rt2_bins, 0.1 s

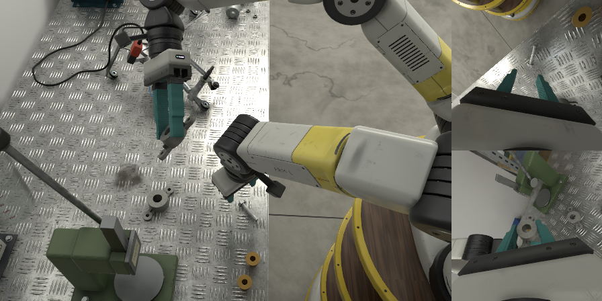R 691 -49 250, -10 81 -57, 61 -41 -68, 46. L 556 -43 70, 2 -27 -96, 77 62 -16, 50. Camera 544 435 848, 5 -60 -80, -100 -7 -2

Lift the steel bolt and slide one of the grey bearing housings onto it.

0 128 128 128 128 128 128 171 128 126 126 139 128 128 138
